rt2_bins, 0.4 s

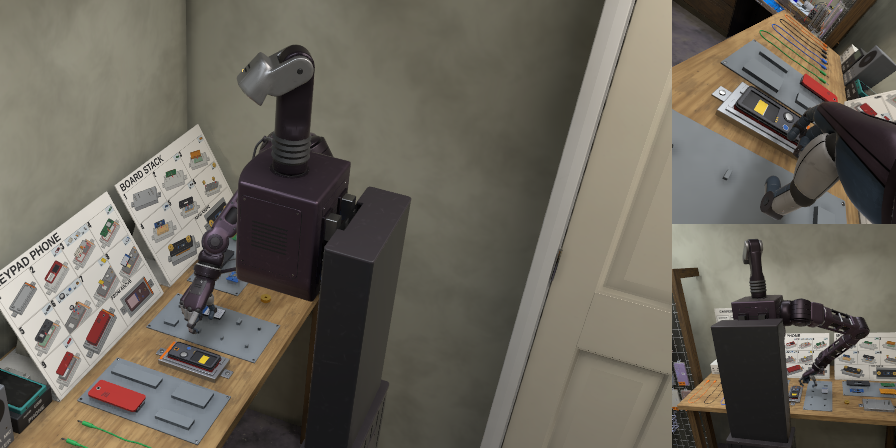R 299 -149 900, -12 0 -99, 11 99 -1, 31, tips 13 10 92, 12 69 94, 5 36 62, -8 34 55, -18 33 50. Base. Camera -373 1086 2077, 25 -81 -53, -93 -34 9

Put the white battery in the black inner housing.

0 147 71 123 130 142 155 182 129 131 123 128 124 123 128 129 129 128 128 129 128 128 129 128 128 128
